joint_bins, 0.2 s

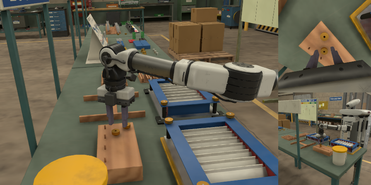R joints -27 98 86 64 85 97 84, 879 -54 93, 0 0 -100, -86 51 0, 40. Torso joints 675. Base. Camera 897 719 488, -11 -93 -36, -99 13 -3

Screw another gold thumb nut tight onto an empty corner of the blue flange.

127 128 129 132 127 127 96 93 128 128 128 128
